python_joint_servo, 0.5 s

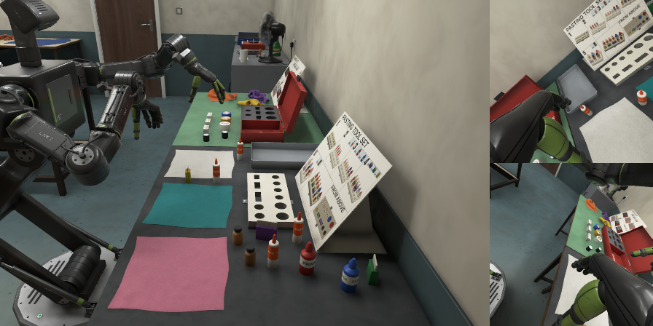R joints 66 25 -51 118 81 -88 2, 365 7 177, -1 -1 -100, 16 99 -1, 96, tips 15 -12 123, 21 106 124, 4 106 125, -13 107 122, -28 104 102. L joints 91 33 -66 93 60 -93 52, 573 141 255, 0 0 -100, -100 0 0, 96, tips 15 12 123, 21 -106 124, 4 -106 125, -13 -107 122, -28 -104 102. Torso joints 360. Base. Camera 730 -1139 620, 0 90 -44, 100 1 2
right.servo_j([1.159, 0.429, -0.891, 2.058, 1.412, -1.533, 0.042])
right.gripper.move(0.096)
right.move_thumb(0.015, -0.012, 0.123)
right.move_index(0.021, 0.106, 0.124)
right.move_middle(0.004, 0.106, 0.125)
right.move_ring(-0.013, 0.107, 0.122)
right.move_little(-0.028, 0.104, 0.102)
left.servo_j([1.584, 0.576, -1.150, 1.615, 1.055, -1.630, 0.911])
left.gripper.move(0.096)
left.move_thumb(0.015, 0.012, 0.123)
left.move_index(0.021, -0.106, 0.124)
left.move_middle(0.004, -0.106, 0.125)
left.move_ring(-0.013, -0.107, 0.122)
left.move_little(-0.028, -0.104, 0.102)
torso.move(0.360)
base.move(0.000, 0.000, 0.000)

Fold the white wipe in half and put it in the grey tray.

right.servo_j([1.157, 0.429, -0.892, 2.046, 1.413, -1.531, 0.031])
left.servo_j([1.583, 0.571, -1.152, 1.601, 1.053, -1.624, 0.904])
base.move(0.031, -0.006, 0.004)
